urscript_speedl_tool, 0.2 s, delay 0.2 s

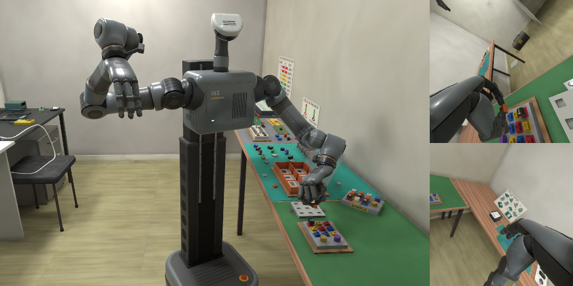R -233 209 862, 0 100 0, 47 0 -88, 96, tips 17 -13 122, 29 106 123, 6 107 125, -18 107 121. L 344 549 931, 11 91 -39, 89 8 45, 4, tips 17 -30 108, 25 -57 109, 6 -44 66, -13 -42 58. Base. Camera 644, 1 34 94, 100 -2 0

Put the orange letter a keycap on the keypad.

speedl(in_tool([0.000, 0.000, 0.000, 0.00, 0.00, 0.00]), a=5) # right
rq_move(0) # right
set_thumb([0.000, 0.000, 0.000]) # right
set_index([0.000, 0.000, 0.000]) # right
set_middle([0.000, 0.000, 0.000]) # right
set_ring([0.000, 0.000, 0.000]) # right
speedl(in_tool([-0.002, 0.052, 0.072, 0.29, 0.06, 0.35]), a=5) # left
rq_move(255) # left
set_thumb([0.000, 0.000, 0.000]) # left
set_index([0.000, 0.000, 0.000]) # left
set_middle([0.000, 0.000, 0.000]) # left
set_ring([0.000, 0.000, 0.000]) # left
set_base([0.000, 0.000, 0.00])
